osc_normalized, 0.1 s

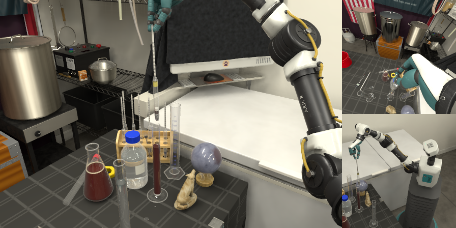R 378 -575 620, 35 27 -90, 60 -80 0, 0, tips 15 35 124, 17 53 126, 6 44 71, -10 40 63, -21 39 57. Camera 464 205 744, -16 -88 -45, -99 17 0

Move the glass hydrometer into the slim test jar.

[-0.010, -0.012, -0.009, 0.009, -0.002, -0.014, 1.00, 0.000, 0.000, 0.000, 0.000, 0.000, 0.000, 0.000, 0.000, 0.000, 0.000, 0.000, 0.000, 0.000, 0.000, 0.000]
